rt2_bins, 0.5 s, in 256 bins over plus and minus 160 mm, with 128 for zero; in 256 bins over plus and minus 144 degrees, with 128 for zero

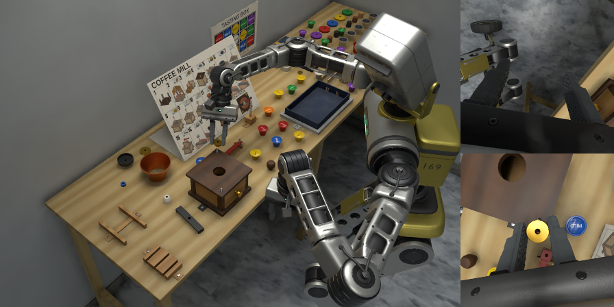R 542 -52 141, 0 46 -89, 100 0 0, 26. L 301 260 183, 0 0 -100, 97 -26 0, 63. Base. Camera 325 1004 1140, 12 -70 -70, -99 -16 0

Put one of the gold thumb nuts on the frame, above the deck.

0 128 136 120 128 128 128 254 128 128 128 128 128 128 108 128 128 128
